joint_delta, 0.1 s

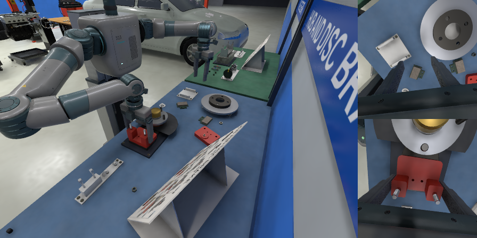R joints 65 64 -75 135 -103 92 -21, 422 -312 64, 0 -1 -100, 100 0 0, 112. L joints 88 45 -81 123 -87 97 -34, 500 200 180, 0 0 -100, 92 -38 0, 71. Torso joints 686. Base. Camera 838 -722 607, -36 70 -62, 88 48 2

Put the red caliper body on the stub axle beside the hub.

R500500500499500500499514 B500500500
